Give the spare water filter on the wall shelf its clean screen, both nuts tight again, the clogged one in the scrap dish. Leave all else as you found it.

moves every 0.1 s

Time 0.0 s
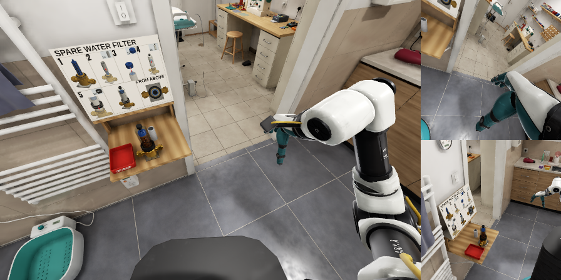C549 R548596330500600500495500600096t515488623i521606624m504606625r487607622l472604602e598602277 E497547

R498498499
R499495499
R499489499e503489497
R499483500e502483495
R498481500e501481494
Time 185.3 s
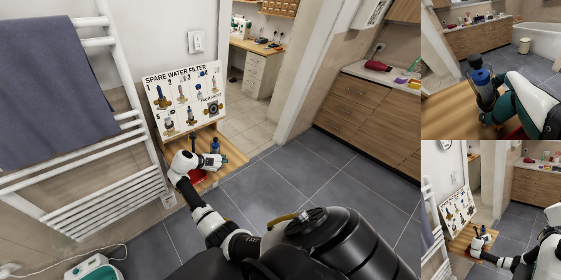C544 R508654383510571569599501485067t515505624i524587625m506587625r490542557l478541553e516631281 E465543

R508498500501445500500r500500504l501500503
R507498501501445500500m500499500r500499503l500500503
R505497502501448500500r500500502l500500502
R503497503501453500500r500500502
R502498504500457500500r500500502
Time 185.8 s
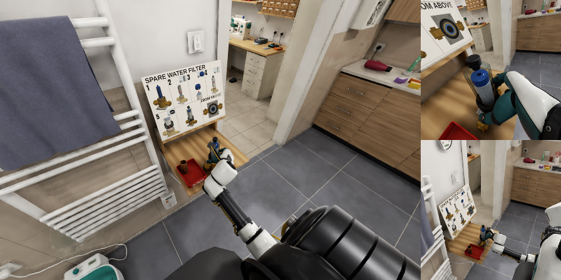C544 R509654384448571548567500574069t515505624i524589625m506589625r490541564l478540558e553634271 E465543

R502499504500460500500r500500502l501500501
R502499504500463500500
R502499504500468500500
R501499504499472500500l500499501
R501499504499474500500
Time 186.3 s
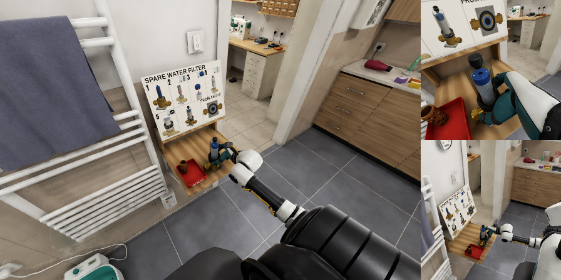C544 R508654383430571510513500599069t515505624i524589625m506589625r490541565l479539559e578621283 E465543

R501498505500475500500
R501499505500476500500
R501498505499475500500
R500498504499474499500t500505500i500495500m500495500
R500498505500470499500
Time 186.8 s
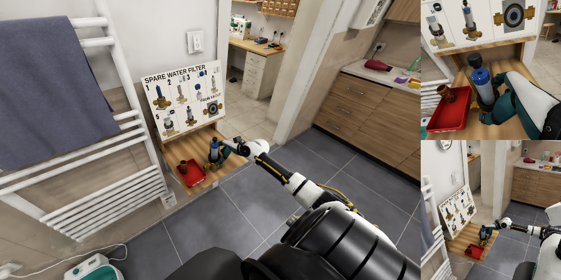C544 R508654384433571479470500595067t515505624i524588625m506588625r490541565l478539560e582610298 E465543

R498498505500466500500t500505500i500495500m500495500
R497496505500465501500t500504500i500495500m500495500
R496496503500468500500t500504500i500495500m500495500
R496497502500472500500t500504500i500495500m500495500
R497497499500479500500t500501500i500499500m500499500
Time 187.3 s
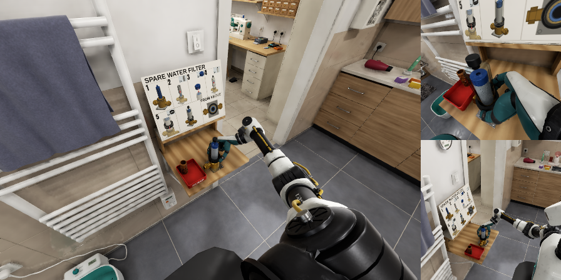C544 R508654385453571447425500566056t515510624i524581625m506580625r490541566l478539560e560607317 E465543

R498497498500486500500t500506500i500498500m500499500l501501499
R499497497500493499500t500511499i500497500m500497499r500500497l501500497
Rt500513499i500495500m500495499
Rt501511499r500500497l501500497
R500498498t501512499i499493499m500493499r500500497l501501497
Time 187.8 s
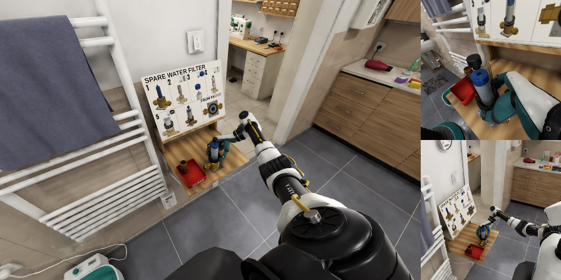C544 R508654385460570441417500556054t514512624i524581626m506581625r490541563l479539557e553604323 E465543

hold
Rr500500497l500500498
R500498498500502500500r500501497l500500498
R501498498500508500500
R502498497501516499500t502512499r500501497l500501498
R503498496501524499500
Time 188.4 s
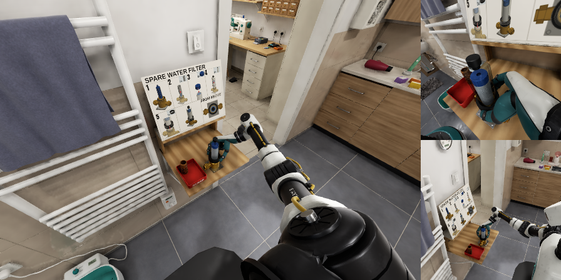C544 R508654385455571446423500564054t515511624i524580625m506580625r490541558l479540553e559607318 E465543

R503498495500529500500
R503499495500531501500r500501499l500501499
R502499495500532500500
R501499494500532500500
R500499494500530501500
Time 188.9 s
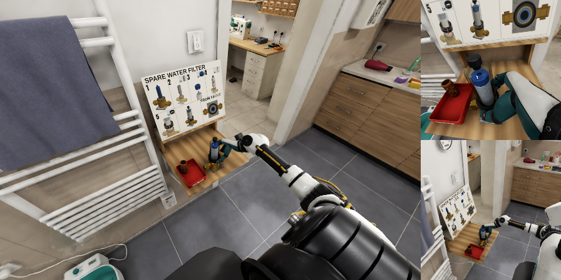C544 R509654384434571476466500594054t515512624i524581625m506580625r490542556l478541551e581610300 E465543

R500498495500527501500
R499498495500525500500
R499498495500525500500
R499499495500526500500
R498499495500528500500
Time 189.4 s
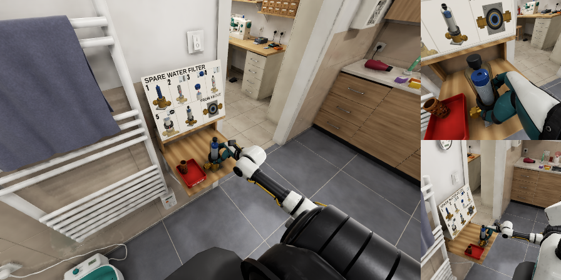C544 R509654384430571506509501600054t514512624i523581625m506581626r490542556l478541551e580619285 E465543

R498499495500530500500
R497498495501532500500
R497498495501536500500
R496499495500540500500
R495499496500544500500
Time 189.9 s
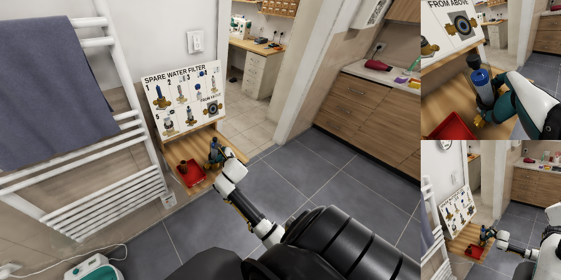C544 R509654383444571543562500579054t515512624i524581625m506581626r490542556l478541551e556633272 E465543

R494499496500548500500
R493499497500553499500
R492499498499555499500
R491499499500555499500
R491499500500551500500
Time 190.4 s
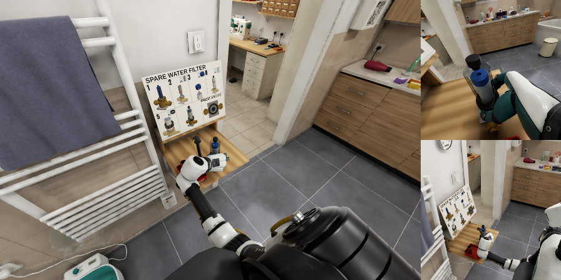C544 R509654383498571571600501503054t515511624i523580625m506580625r490542556l478541551e519633279 E465543

R492498501500546500500t503511499i500495500m500495499
R495498501499533499500t501504500i500498500m500498500
R497497501499520499500t500499500i500501500m500501500
R499498500499501500500t500497500i500502500m500502500
R501498499500485500500t500495500i500504500m500504500
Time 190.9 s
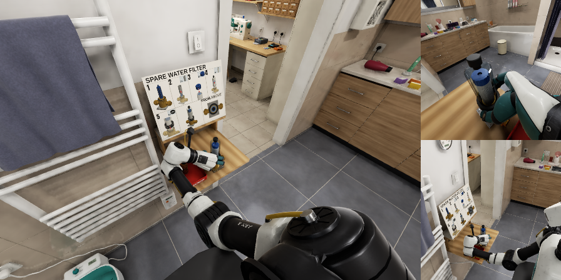C544 R508654383530571564590500457057t514510624i524582625m506583625r490542556l478541551e506623294 E465543

R504499497500469500500t501493500i500507500m500507500r500500503l500499501
R505498497500459500500t501495500m500508500r500499504l501498505
R507498498500452500500t501498500m500504500r500497505
R508497500500446500500i500501500r500499505l500499503
R507498501501444500500r500499505l500500502
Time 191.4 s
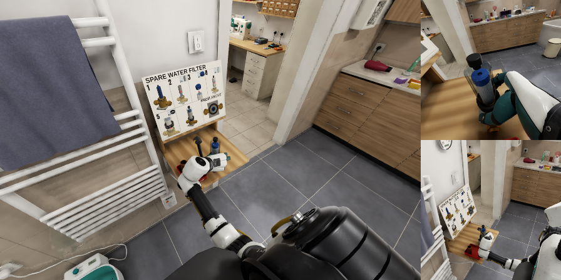C544 R509655383481572567597501526070t515504624i524589625m506590626r490540562l479539556e527635274 E465543

R505497502501447500500r500501503l500500502
R504498503501451500500r500500502
R503498504501455500500r500500502l500500502
R502498504500459500500
R501498504500464500500l500500502
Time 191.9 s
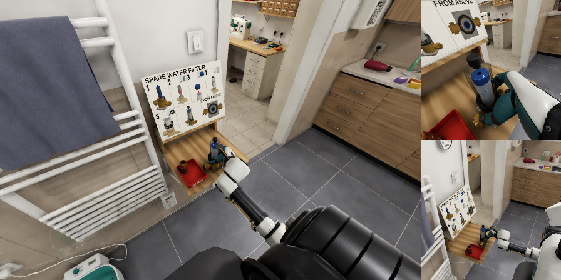C544 R508654384437571532546500589070t515505624i524589625m506589626r490540566l478539559e565630275 E465543

R501499504499468500500
R502499504499471500500
R502499504499473500500
R501499505500475500500
R501499505500476500500
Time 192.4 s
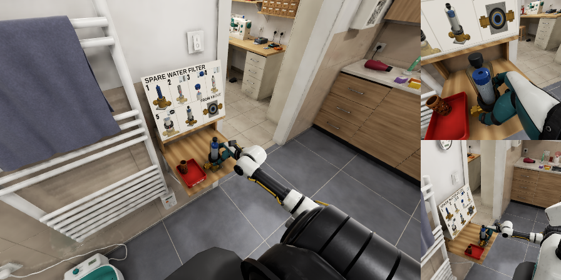C544 R508654384429571498497500600070t515505624i524589625m506589626r490540566l478539560e582616289 E465543

R500498505499475500500
R500498504499474499500t500504500i500496500m501497500
R499498505500471499500t500506500i500494500m501495500
R499498505500467500500m500495500
R497496505500465501500t500505500i500495500m500495500
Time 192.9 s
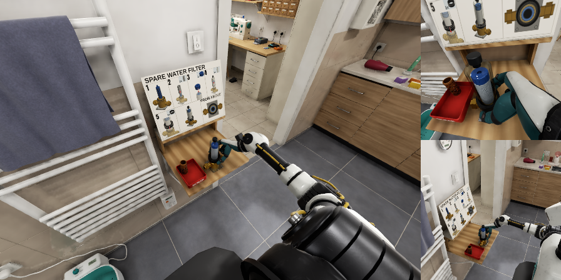C544 R509655385439571466451500587060t515509624i524584625m507585626r490540566l478539560e576610305 E465543

R496496503500467500500t500505500i500495500m500495500
R496497502500471500500t500499500i500495500m500495500
R497497500500477499500i500499500m500495500
R498497498500485499500t499501500m500499500
R499498497500493499500t500508500i500498500m500499499r500500499l501500499
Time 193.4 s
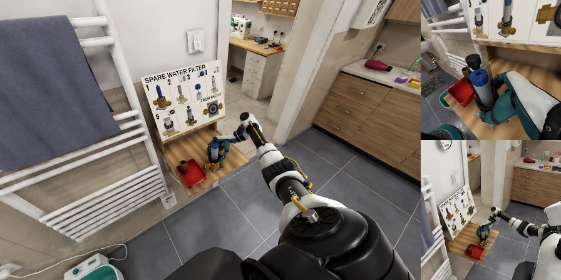C544 R508654385459571442418500558057t515509624i524581625m506580626r490540566l478539560e554604322 E465543

Rt500513499i500495500m500497499r500500497l501500497
R501498498500504500500t501513499i500494500m500495499
R501498498500511500500m500494499r500500497
R502498497500519499500t501512499i499493499m500493499r500500497l501500497
R503498496500526499500
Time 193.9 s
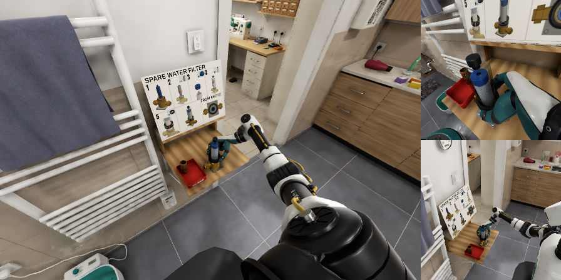C544 R508654385453571447426501567054t515512624i524581626m507581625r491540563l479539556e561607317 E465543

R503498495500530500500r500500497
R503499495500532501500r499500497l500500498
R502499495500532500500
R501499494500531500500t502512499r500501497l500500498
R500499495501528500500
